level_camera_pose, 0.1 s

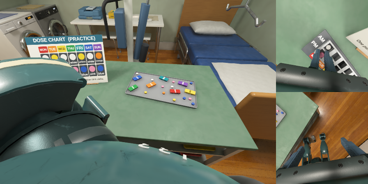R 372 154 38, 0 100 0, 71 0 -71, 110. L -641 455 423, -5 100 9, 87 0 50, 15. Base. Head 45 47. Camera 499, 0 73 68, 100 0 0
R593538260500600500571500429110 L340614356495600509587500550015 B500500500 E500500

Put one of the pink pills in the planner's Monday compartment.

L339615356496600509586499550010
